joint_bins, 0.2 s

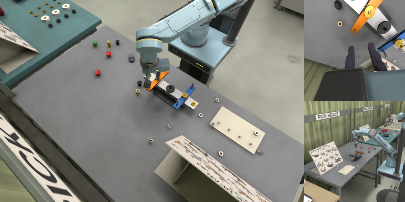R joints -46 44 -65 89 14 88 82, 589 78 159, 0 -1 -100, -75 66 -1, 31. Torso joints 481. Base. Camera 950 380 775, -40 -31 -86, -63 77 1

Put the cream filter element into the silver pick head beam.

150 122 151 119 117 123 77 108 128 128 128 128
